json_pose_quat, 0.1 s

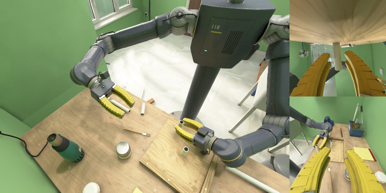R 581 -335 255, 24 89 -38, 97 -26 0, 43. L 474 -105 58, -46 -80 -37, 87 -50 0, 43. Camera 839 -155 694, -60 -24 -77, -32 95 -4
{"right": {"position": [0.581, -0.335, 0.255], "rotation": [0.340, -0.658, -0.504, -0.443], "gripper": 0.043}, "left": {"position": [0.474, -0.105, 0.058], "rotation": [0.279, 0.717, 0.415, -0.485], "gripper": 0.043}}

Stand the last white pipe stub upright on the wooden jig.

{"right": {"position": [0.575, -0.335, 0.253], "rotation": [0.321, -0.674, -0.504, -0.435], "gripper": 0.038}, "left": {"position": [0.477, -0.098, 0.066], "rotation": [0.279, 0.717, 0.416, -0.485], "gripper": 0.042}}
